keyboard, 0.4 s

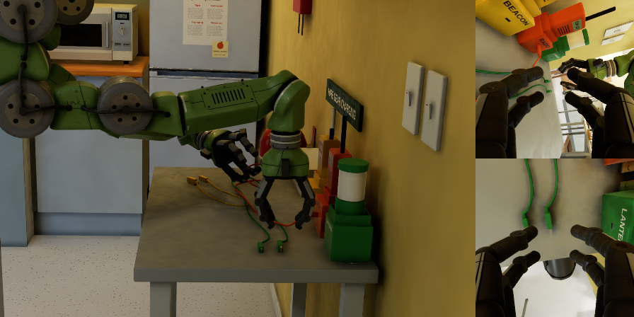R 111 478 1346, 5 100 1, 100 -5 -7, 39, tips 19 -28 147, 18 28 147, -18 28 147, -18 -28 147. L 42 441 1616, 61 14 -78, -19 -93 -32, 28, tips 18 22 147, 18 -22 147, -18 -22 147, -18 22 147. Base. Camera 552, 1 26 97, 100 -3 0

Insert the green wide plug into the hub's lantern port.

R> a1 f10 s10 q6 j2 x1 L> a5 f1 s2 k15 q2 j9 x1
